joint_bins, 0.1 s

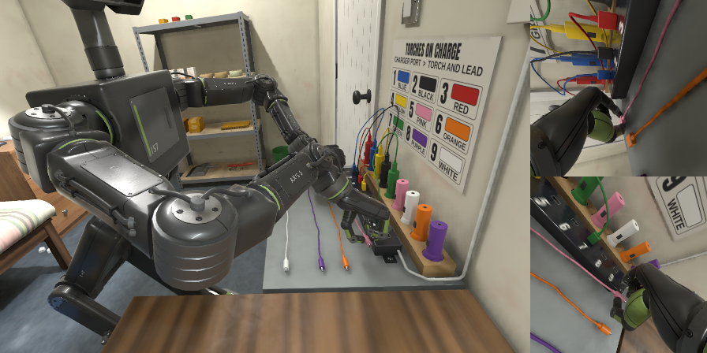R joints 72 29 -87 94 33 -78 59, 569 -121 835, 6 -25 -97, 99 13 3, 2, tips 18 34 107, 19 56 108, 7 44 67, -10 42 59, -22 40 54. L joints 84 37 -117 97 26 -90 71, 536 313 812, 0 71 -71, -99 -9 -9, 3, tips 12 -34 124, 15 -61 126, 6 -44 69, -10 -40 61, -21 -40 55. Torso joints 382. Base. Camera 446 -584 1241, -16 88 -44, 99 12 -11

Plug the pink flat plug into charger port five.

128 128 128 128 128 128 128 0 128 128 128 128 128 128 128 128 128 128 128 128 128 128 128 129 129 129 129 129 127 127 0 128 128 128 128 128 128 128 128 127 128 128 127 128 127 127 128 128 128 128
